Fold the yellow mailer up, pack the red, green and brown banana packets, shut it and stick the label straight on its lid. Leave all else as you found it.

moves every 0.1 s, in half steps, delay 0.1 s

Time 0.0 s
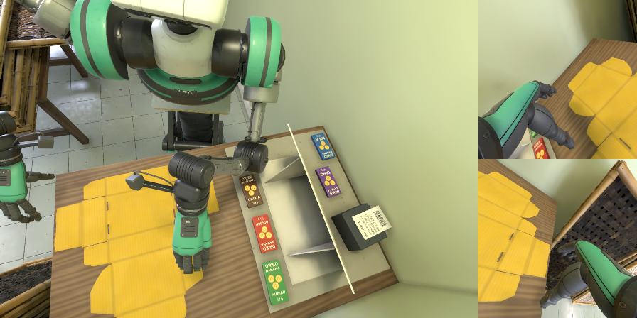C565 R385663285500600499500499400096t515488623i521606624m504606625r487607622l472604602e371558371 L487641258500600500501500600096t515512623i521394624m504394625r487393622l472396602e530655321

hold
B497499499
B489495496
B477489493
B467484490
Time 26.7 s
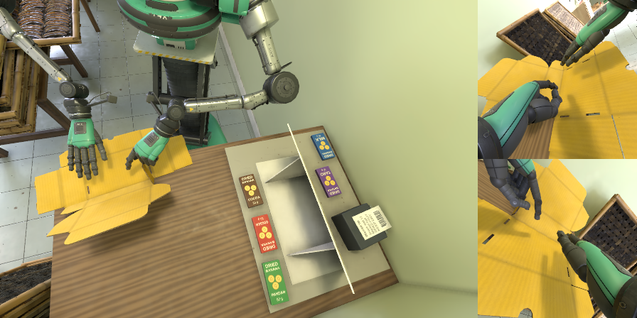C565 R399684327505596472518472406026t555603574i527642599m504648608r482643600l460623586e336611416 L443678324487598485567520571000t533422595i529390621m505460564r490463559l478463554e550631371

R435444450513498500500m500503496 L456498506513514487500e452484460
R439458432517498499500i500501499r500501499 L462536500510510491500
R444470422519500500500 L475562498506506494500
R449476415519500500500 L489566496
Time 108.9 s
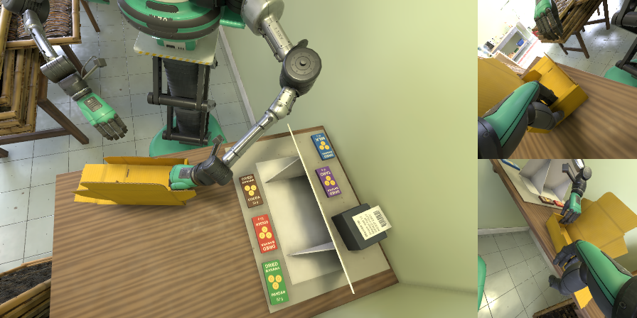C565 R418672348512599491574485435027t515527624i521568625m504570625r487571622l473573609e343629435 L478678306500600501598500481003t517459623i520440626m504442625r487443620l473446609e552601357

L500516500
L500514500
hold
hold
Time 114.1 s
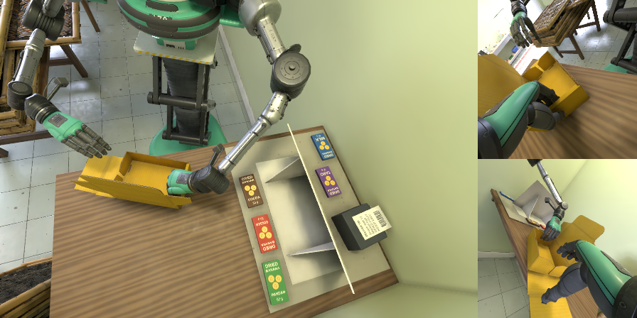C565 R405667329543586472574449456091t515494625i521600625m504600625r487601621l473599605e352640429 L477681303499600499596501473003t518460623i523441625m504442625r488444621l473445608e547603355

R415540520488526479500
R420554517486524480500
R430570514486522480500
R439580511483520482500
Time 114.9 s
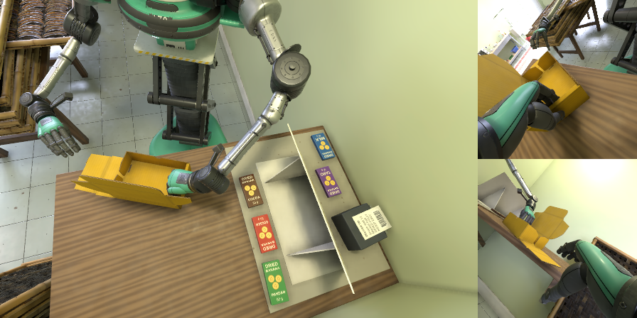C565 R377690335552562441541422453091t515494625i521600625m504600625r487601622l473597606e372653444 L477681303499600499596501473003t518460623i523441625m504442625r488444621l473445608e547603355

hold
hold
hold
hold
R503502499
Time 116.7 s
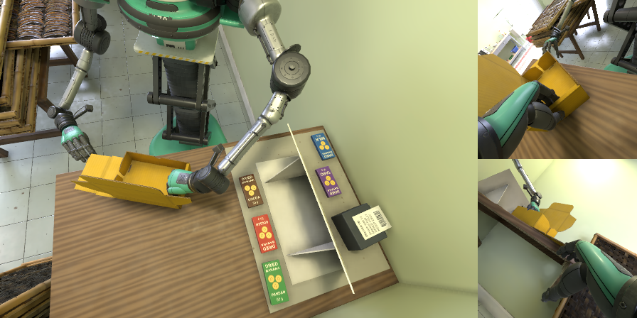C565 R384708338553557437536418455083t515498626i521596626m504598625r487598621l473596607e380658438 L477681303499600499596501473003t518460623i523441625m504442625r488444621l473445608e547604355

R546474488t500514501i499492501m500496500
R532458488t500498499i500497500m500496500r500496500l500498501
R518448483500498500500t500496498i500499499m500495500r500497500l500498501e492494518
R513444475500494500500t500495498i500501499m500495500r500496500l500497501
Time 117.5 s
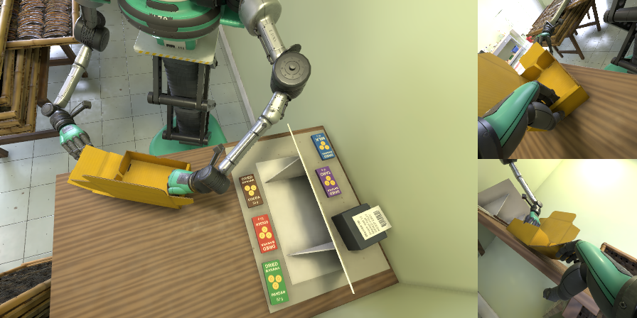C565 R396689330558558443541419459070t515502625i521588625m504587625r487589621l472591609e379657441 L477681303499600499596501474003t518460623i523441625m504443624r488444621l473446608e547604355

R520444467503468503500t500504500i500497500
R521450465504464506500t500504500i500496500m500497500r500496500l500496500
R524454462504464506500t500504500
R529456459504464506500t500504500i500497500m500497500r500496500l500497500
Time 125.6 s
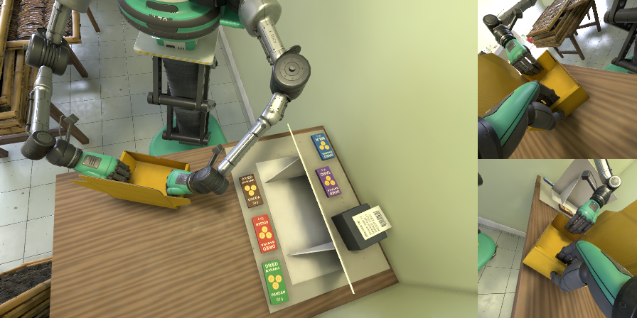C565 R423681311514599498598486486013t516538623i521566625m503566626r487566621l473564609e368640391 L476680302499600499596501473003t518459623i523441626m504442625r488443621l473445609e546604355

hold
Rt503525488i499484494m501488495r501497500l500497499
hold
hold
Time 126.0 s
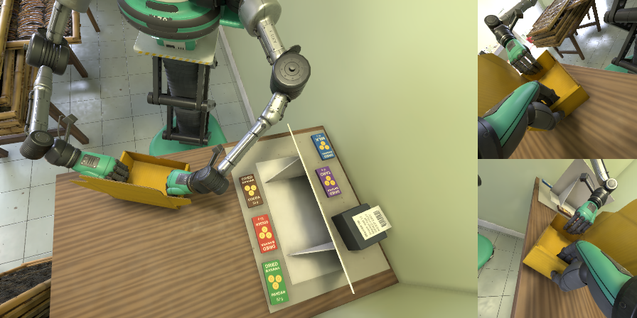C565 R422681311515599498598484485009t516539622i521563625m504563626r487564621l473563609e368640391 L476680302499600499596501473003t518459623i523441626m504442625r488444621l473445609e547604355

Rt503526487i500485494m500488495r500497499
hold
R504498501501500498500
hold
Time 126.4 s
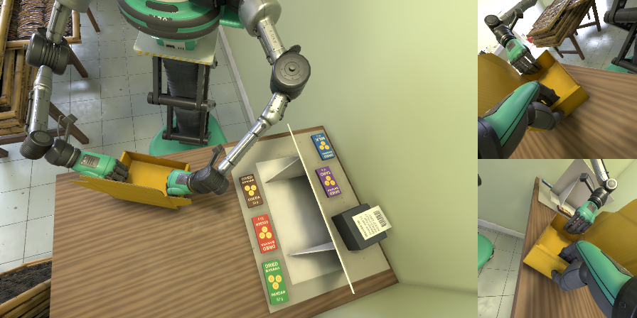C565 R422680311515599497598484485003t516541621i521560624m504560625r488562620l472563609e368640391 L476680302499600499596501473003t518460623i523441625m504442625r488444621l473445609e547604355

R504498501
hold
hold
R503502499501502504500t503521491i500489497m501492497r500499500
R504506499501502509500t502516494i500492498m501494498r500500501 Lt502469484r500504498l501500500
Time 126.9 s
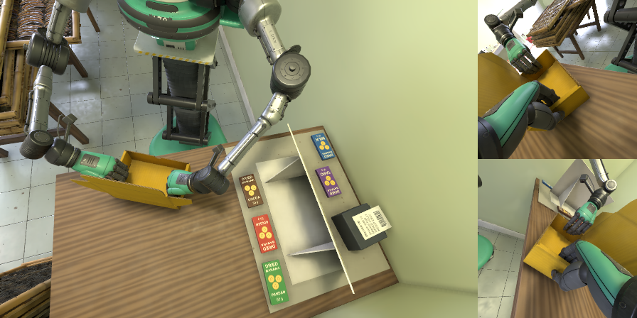C565 R423680311516599498598484486003t516541621i521560624m503560625r488562620l472563609e368640391 L476680302499600499596501473003t518460623i523441625m504442625r488444621l473445609e547604355

R504506499502500511500t502512496i500494499m501495498
R504506499503500510500t502510497i499496499
R504508499501500509500t501508497i499497499m500496498r500499500l500499500
R504508499501500511500t501507497
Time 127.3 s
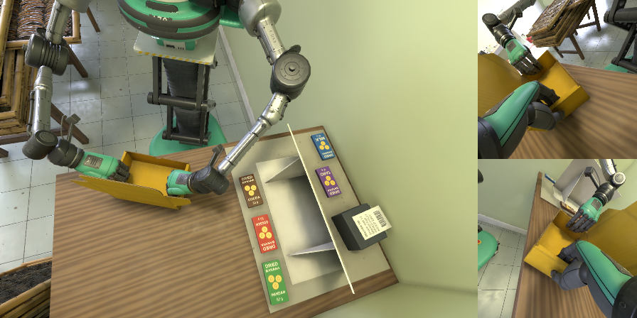C565 R423682311509600499598491485005t516540623i521560625m504560625r488562621l473561608e368639390 L476680302499600499596501473003t518460623i523441625m504442625r488444621l474445609e547604355

R504508499502500511500i500498499l500501501
R503510499502502511500t501506498m500497499
Rt501506498m500498499
R500510500t500505499i500499500l500499500
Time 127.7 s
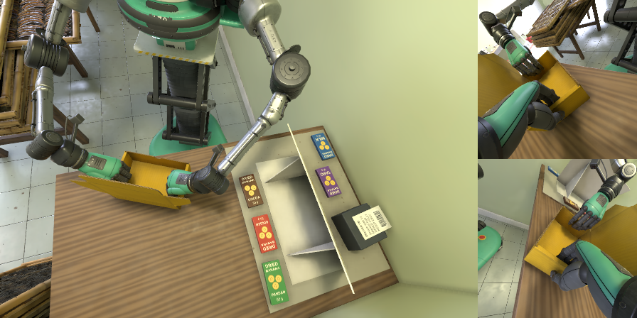C565 R423682311501600500599499485005t516539622i521560624m504560625r488561621l473562609e369638388 L476680302499600499596501473003t518460623i523441625m504442625r488444621l473445609e547604355

Rt500506498
hold
Rt500505499i500499500
R502508501t500502500m500499500
Rt500499500i500501500m500501500r500501500l500501500
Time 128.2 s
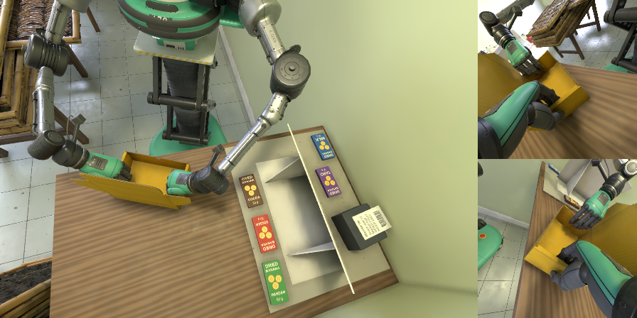C565 R423683311501600500599499484006t516539623i521560624m504560624r488561621l473561609e369638388 L476680302499600499596501473003t518460623i523441625m504442625r488444621l473445609e547604355

R504510501t500499500i500502500m500502500r500502500l500502500
R503502503t500499500i500503500m500503500r500503500l500503500
R502462507500506500500t500498500i500503500m500503500r500503500l500504500
R495424513500512500500t500493500i500506500m500506500r500506500l500508500
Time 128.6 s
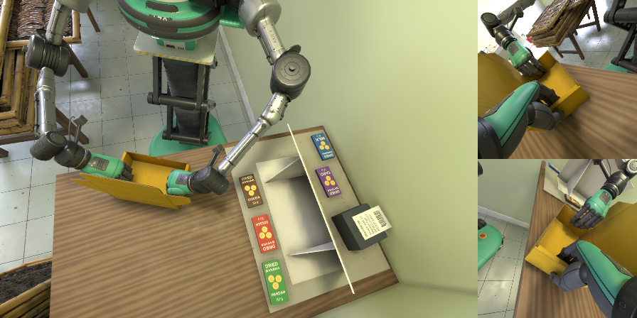C565 R423684311500600500599500484011t516536623i521562624m504561624r488563621l473563609e369639388 L476680302499600499596501473003t518460623i523441625m504442625r488444621l474445609e547604355

R478424514500510500500t500490500m500506500 Lm500511495l499500500
R463450509500506500500i500504501m500505501
R472482503t499495501r500502500
R487506502
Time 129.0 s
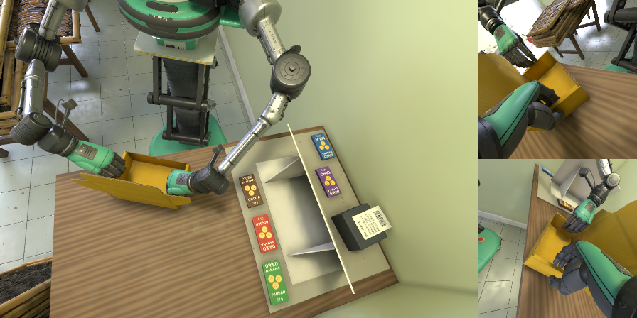C565 R420670313500600499598500478025t516527624i521568625m504568625r488568621l473571609e363636391 L476680302499600499596501473003t518460623i523441625m504442625r488444621l473445609e547604355

R496516501
R498516499
R496520499t500499500i500501500
R494526500
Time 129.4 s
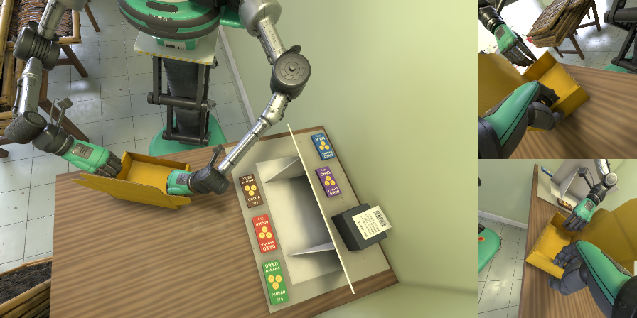C565 R418671314501600499597499478028t515525624i521567625m504569625r488569621l473571609e363636392 L476680302499600499596501473003t518460623i523441625m503442625r488444621l473445609e547604355

Ri500502501
Ri500503501
R494524500502500505500
Ri500503502
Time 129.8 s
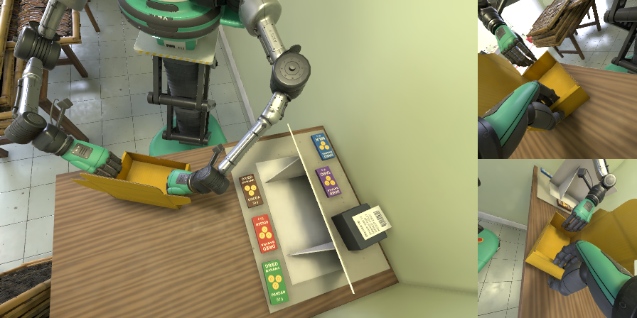C565 R418671314503600499597497478028t515525624i521568624m504569625r488569621l473571609e363636392 L476680302499600499596501473003t518460623i523441625m503442625r488444621l473445609e546604355

Rm500501500
Ri500503502
R494520500t500497500i500507502m500503500r500503500l500504500
R486494493502506505500t500491500i500514501m500508500r500509500l500509500
R476468483503516503500t500486500i500522500m500513500r500513500l500511500 L499504497501498498500
R469462466502526501500t500484500i500522499m500516500r500514501l500515500 L486500487501488498500
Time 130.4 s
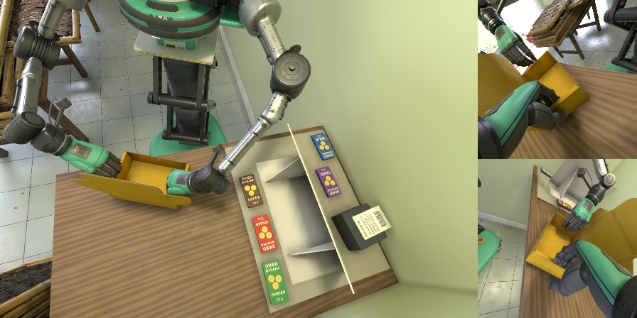C565 R417670314502600500597498476035t515522624i521573626m504572625r488573621l473575609e362636392 L476680302499600499596501473003t518460623i523441625m503442625r488444621l473445609e546604355

R466476457504534499500i500509499m500511500r500511500 L471496473501478498500
R466486452505538498500i500500499 L464496462501478498500
R464488452503538497500i500496500 L466498457501484498500
R463490454503538499500 L471500454500486500500
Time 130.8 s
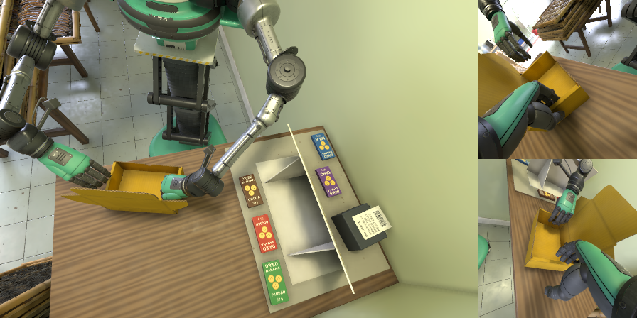C565 R410664305503600503589498454067t515506624i521590625m504587625r488588622l473589609e361633390 L472680298500600500599500485003t518460623i523441625m503443625r488444621l473445609e542604353

R463488454503538499500 L480500453500484500500
R465488454503538497500 L490498454498484499500
R467490455503538497500 L498498461498488499500e469498492
R468490457503538497500 L500502477
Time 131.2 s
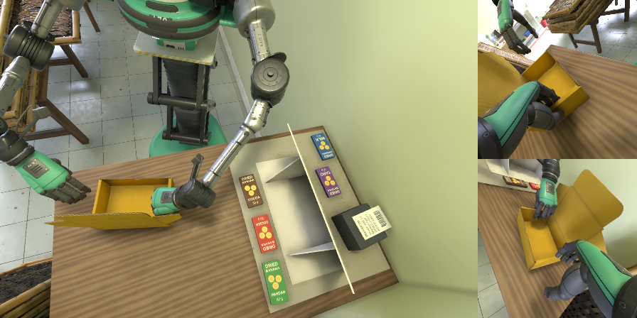C565 R402662295506600504573498431067t515506624i521588625m504587625r488588621l473588609e362631387 L467680288501600501600499496003t518460623i523441625m503443625r488444621l473445609e533606350

R469490460503538497500 L501504492499496502500t501476489i497515494m501508496r501502499
R477490467503538497500 L500504500499498502500t500492497i499505499m500503499r500501500
R488492475501538498500 Lt500501500i500499500m500499500r500499500l500499500
R496496482499538497500 Lt500501500i501499500m500499500l500498500
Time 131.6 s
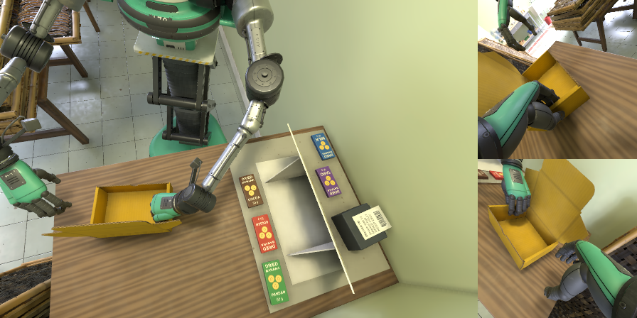C565 R396660287511599505551499414067t515506624i521588625m504587625r488588621l473588609e363630385 L467680285500600500600500499004t518460623i522441626m504442625r488444621l473445609e530606350

R501496485498538495500 L500498500t500501500i501498500m500498500r500498500l500497500
R502496488498538495500 L495464502501494498500t500502500i501498500m500498500r500497500l500497500
R503496491499538496500 L486430504500486500500t500507500i500494500m500494500r500494500l500493500
R505496491499538496500 L466430505500476500500t498511500i499492499m500492500r500492500l500492500
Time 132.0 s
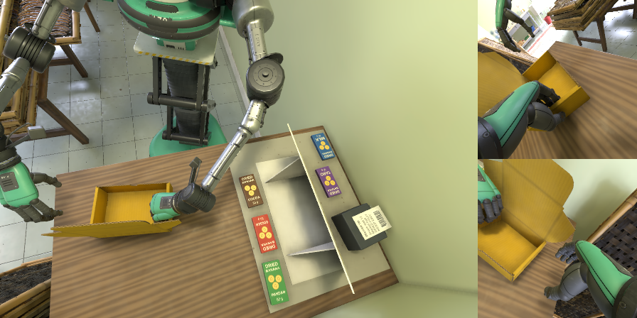C565 R395659283515599500524497403067t515506624i521588625m504587625r488588621l473588609e363631386 L467678285500600501600500500009t518463624i524438626m504440625r488441621l473442609e531604349

R505496491499538496500 L448454510500468500500i498495500m500494500r500493501l500491500e510456497
R502496488498538495500 L446478509499464502500i498499500l500493500e501458496
R502496488498538495500 L456492506499464502500e499468497
R504496489499538496500 L463500504499464502500t499500501r500499500e494474498
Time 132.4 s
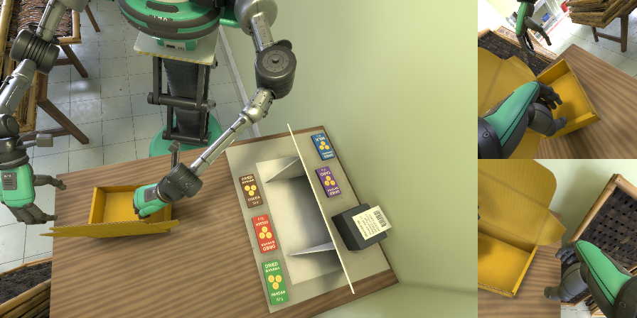C565 R396658281518598495496495400067t515506624i521588625m504587625r488588621l473588609e365634386 L458667286500600500598500522026t516473624i522432626m504433625r488433622l473432609e534595349

R506496489499538496500 L465506505499464504500e487472495
R506494489499538496500 L463510502499464504500
R503496491499538496500 L464520500499466504500
R504496489499538496500 L468548495499474502500
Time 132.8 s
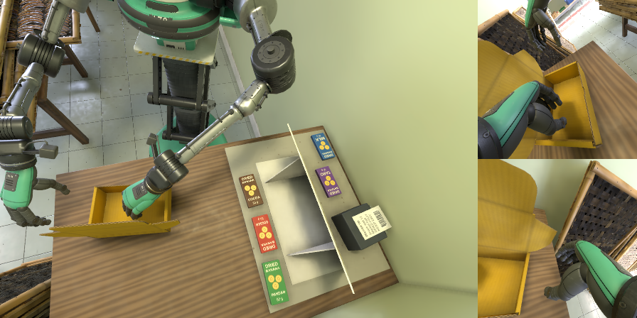C565 R397657278519598489468495405067t515506624i521588625m504587625r488588621l473588609e369635385 L450668287498600499589502546026t515473625i521433626m504433625r488432622l473430609e531589348

R504496489499534497500 L474574491500482500500
R503498492498522499500 L484586490500490500500e453544495
Re499496496 L495578496
L500554500498498499500
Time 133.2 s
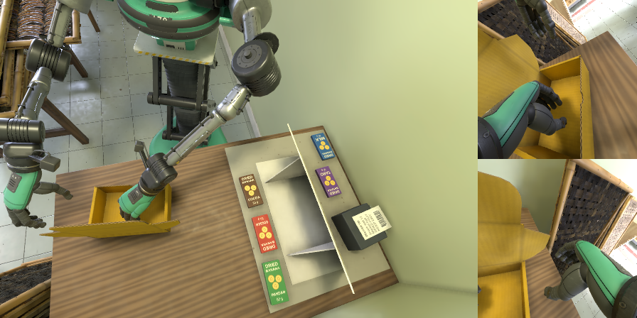C565 R398657276518597483447495415067t515506624i521588625m504587625r488588621l473588609e374636382 L444682285497600499581503559025t515473625i521433626m504433625r488432622l473430609e522593347

L500528500
L501526503
L502532501t499499499
L502534501
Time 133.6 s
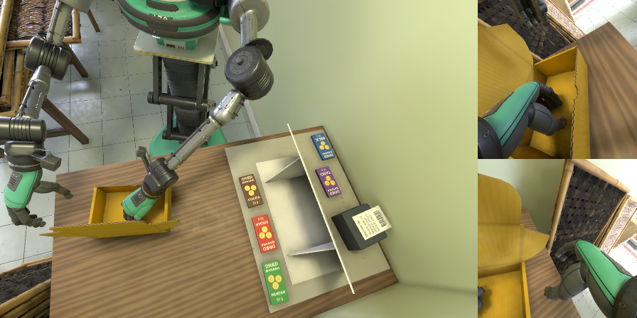C565 R398656276518597483447495416067t515506624i521588625m504587625r488588621l473588609e373635382 L444687285497600498580503559026t515474625i521433626m504433625r488432622l473430609e519597347

hold
hold
Lt500500501
Lt500495500i500503499m501502500
Lt501490498i499506498m501503499
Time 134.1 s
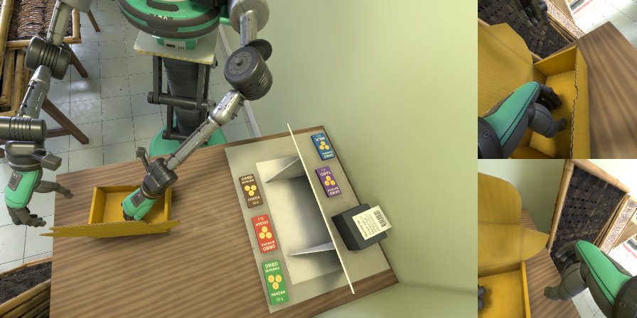C565 R398656276518597483447495415067t515506624i521588625m504587625r488588621l473588609e373636382 L444687285498600498580503560027t515475624i521433625m504433625r488432622l473430609e519597347

R498504493 Lt501487498i499507498m500504499
R497506490 Lm500502499
Lt500490499i500501500
R497506490 Lt499501502i501493502m500496501
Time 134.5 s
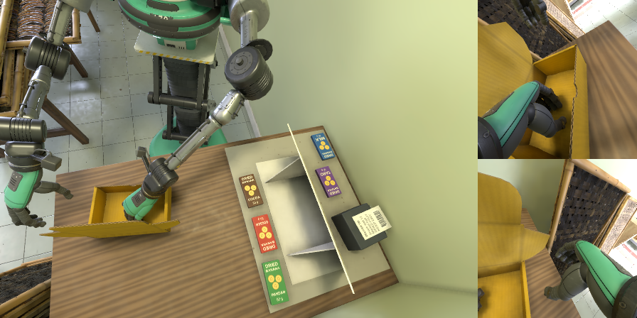C565 R398656276518597483447495415067t515506624i521588625m504587625r488588621l473588609e373635382 L444688285498600499580502560020t516473623i520440624m504436624r488432622l473430609e519597347

hold
Lm500497501
R499502491 Lt499500501i500498500
R505498461500502500500 L503530503
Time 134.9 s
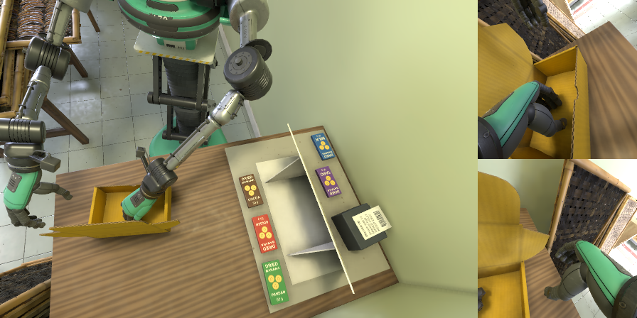C565 R397657276518597483447495415067t515506624i521588625m504587625r488588621l473588609e374635382 L443687285498600499580502560027t515475624i521433625m504433625r488432622l473430609e519597347

R513494426500506500500 L503526503t499498501
R524492417499506502500 L504524501
R531492434
R535496465497502501500 Lt500498500
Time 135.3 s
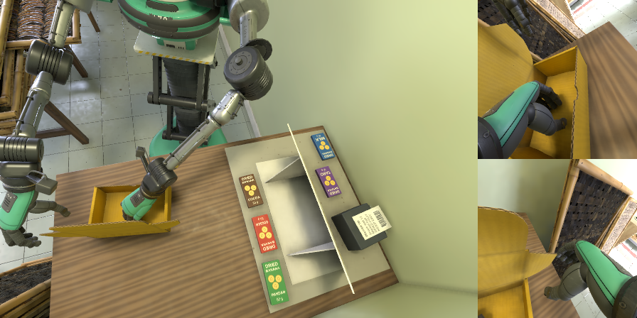C565 R401655263517597482444495417067t515506624i521588625m504587625r488588621l473588609e381630373 L443687285498600499580502560027t515475625i521433625m504433625r488432622l473430609e519597347

R537500491
R528504512
R516504522
R507504528
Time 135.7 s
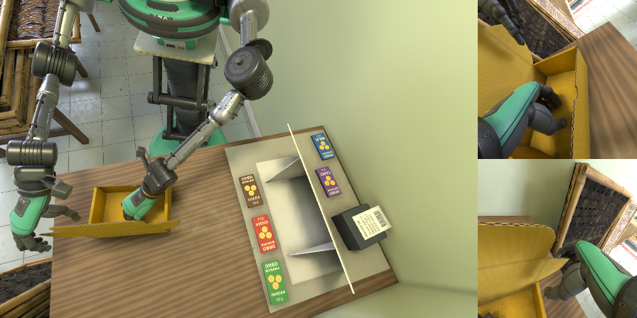C565 R407655263516597481444493418067t515506624i521588625m504587625r488588621l473588609e386629370 L444687285498600498580503560026t515474625i521433625m504433625r488432622l473430609e519597347

R505504527 Lt499498499
R505504529503500499500
R506506532504500499500
R505506534509500499500
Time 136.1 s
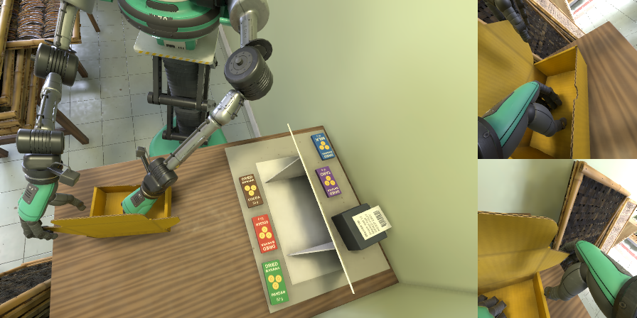C565 R409655270517597481444494418068t515506624i521588625m504590625r488588621l473588609e383633374 L444687285498600499580502559027t515475624i521433625m504433625r488432622l473430609e519597347

R507506536514500496500m501496500 Lt499497500
R516508533510496495500m501494500e490508511
R531508527501494496500e491512514
R543506517495492502500m501494500 Lt499496501
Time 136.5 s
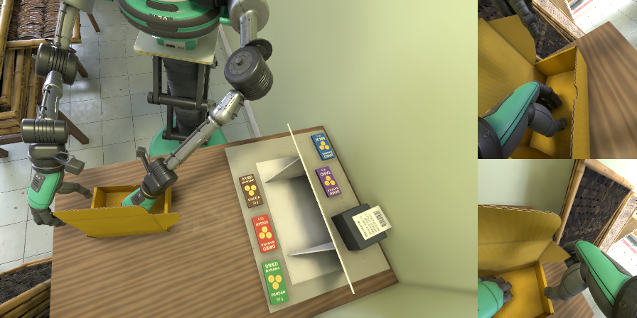C565 R411656278519597487445499417069t515506624i521589625m504590625r488588621l473588609e381635377 L444687285498600499580503560027t515475624i521433625m504433625r488432622l473430609e519597347

R549506504490488509500i500497500
R553508488490484516500m500499500
R551510475492482518500i501495501m499502500 Lt500496500
R541510466492484518500
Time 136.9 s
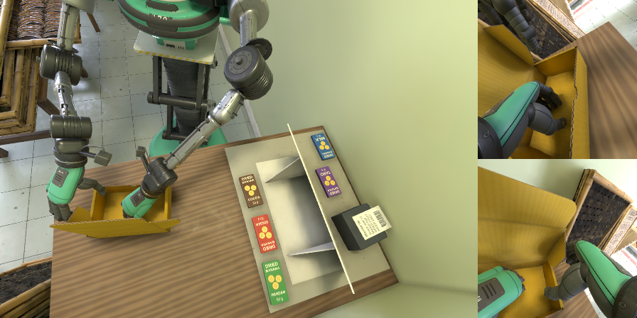C565 R421656278512598482452490413066t515506624i520589625m505585625r488588621l473588609e383637378 L444687285498600498580503560026t514474625i521433625m504433625r488432622l473430609e519597347

R532510462492486516500i502496501
R526510462495486513500m500501500
R519510462499488510500
R514512460499490508500i502500500 Lt500497499
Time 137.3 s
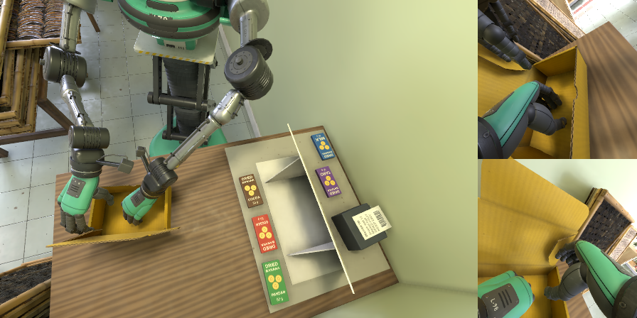C565 R427658272503598478463481409065t515506624i521584626m504587625r488588621l473588609e388635375 L444687285498600498580503560026t515474625i521433625m504433625r488432622l473430609e519597347

R509512461500490506500i502502500
R505510472501492504500i502503500
Ri502505500
R492502510500496500500
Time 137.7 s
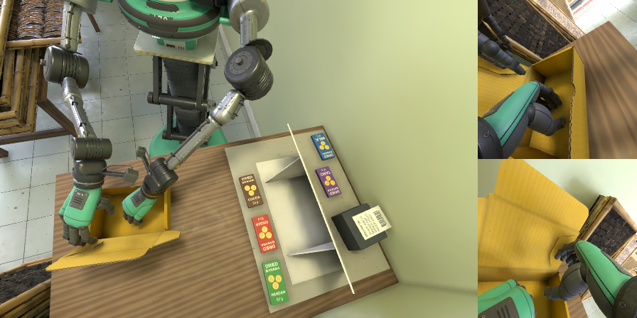C565 R428659266500598478469480407064t515506624i522583626m504587625r488588621l473588609e391632371 L444687285498600498580503559023t514471623i521433625m504433625r488432622l473430609e519597347

R483498532497494501500i501506499 Lt501502501
R476494547497492501500i500506499 Lt501504501
R476492553497490501500i499505499 Lt501505502
R476492557499484502500e438512540 Lt501506502
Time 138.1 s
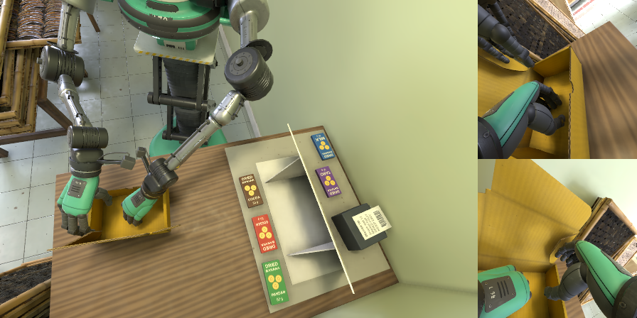C565 R425658274501597476473477406067t515506624i522588625m504587625r488588621l473588609e385635376 L444688285497600498580503559021t515468623i521433625m504433625r488432622l473430609e519597347

R475492561502476505500 Lt501507502
R476490559506468508500 Lt501509502
R475492555508466509500i500499501
R474496538508466507500i499498501 Lt501510503
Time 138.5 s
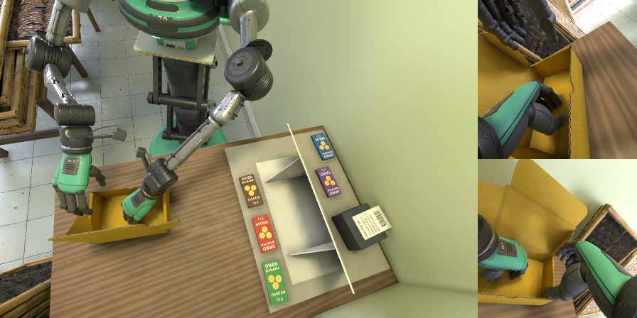C565 R421656287500597478493478403068t515506624i522590625m504587625r488588621l473588609e372637384 L444687285497600498580503559021t515469623i521433625m504433625r488432622l473430609e519597347

R477502518509466503500i499497500 Lt501511503
R480506504508466501500 Lt501512503
R479506499506466500500i500499500 Lt501513502
R480506497506466500500 Lt501514502
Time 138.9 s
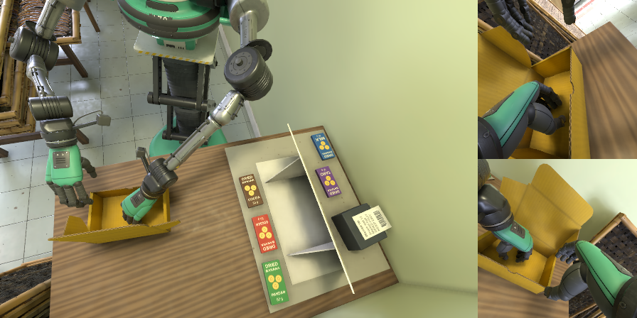C565 R416656291503599483517483403067t515506624i521587625m504587625r488588621l473588609e363634389 L443687285497600498580504559022t515470624i521433625m504433625r488432622l473430609e519597347

R480508497506466502500 L504524506
R486506497504478501500 Lt501515502
R494502498
R501500498503498499500 Lt501515503
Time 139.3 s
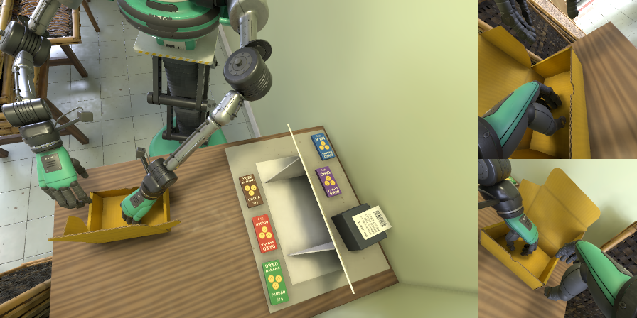C565 R413657291505599487536486408067t515506624i521588625m504587625r488588621l473588609e359631390 L443687285497600498580504559023t515471624i521433625m504433625r488432622l473430609e519597347

R501502498 Lt501515503
R501502498500500500500 Lt501516503
hold
R499500496t500502500i500499500m500498500r500498500l499501500 L506522506t501519502i500499500m500498500r500498500l500499500
